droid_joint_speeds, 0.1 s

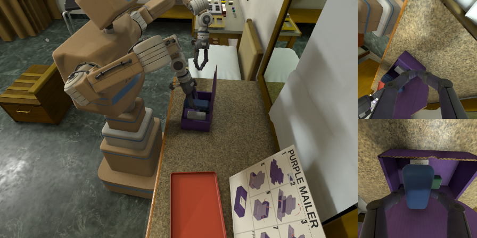R joints 124 -3 -109 103 -68 3 104, 418 -43 111, 37 1 -93, -4 100 -1, 49, tips 0 -33 146, 0 33 146. L joints 125 43 -111 107 -58 30 30, 407 189 155, 2 -42 -91, 67 67 -30, 0, tips 0 7 146, 0 -7 146. Torso joints 377. Base. Camera 474 -750 785, -13 65 -75, 98 19 0

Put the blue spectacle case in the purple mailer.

[0.00, 0.00, 0.00, 0.00, 0.00, 0.00, 0.00, 0.73, 0.000, 0.000, 0.000, 0.000, 0.000, 0.000, 0.00, 0.00, 0.00, 0.00, 0.00, 0.00, 0.00, 1.00, 0.000, 0.000, 0.000, 0.000, 0.000, 0.000, 0.000, 0.000, 0.000, 0.00]
